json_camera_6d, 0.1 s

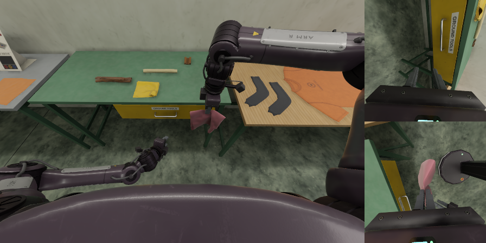R 113 -51 540, 0 55 83, -10 83 -55, 3. L -97 115 704, 23 -25 94, 20 -93 -30, 36. Base. Head 0 56. Camera 1494, 0 -56 -83
{"right": {"position": [0.113, -0.051, 0.540], "rotation": [0.995, 0.087, -0.055, -0.103, 0.829, -0.550], "gripper": 0.003}, "left": {"position": [-0.097, 0.115, 0.704], "rotation": [-0.952, -0.256, 0.169, 0.199, -0.934, -0.296], "gripper": 0.036}, "base": [0.000, 0.000, 0.000], "head": [-0.002, 0.979]}

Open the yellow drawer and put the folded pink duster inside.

{"right": {"position": [0.113, -0.050, 0.541], "rotation": [0.995, 0.086, -0.055, -0.102, 0.829, -0.550], "gripper": 0.000}, "left": {"position": [-0.098, 0.109, 0.711], "rotation": [-0.956, -0.246, 0.162, 0.191, -0.936, -0.294], "gripper": 0.036}, "base": [0.000, 0.000, 0.000], "head": [-0.002, 0.978]}
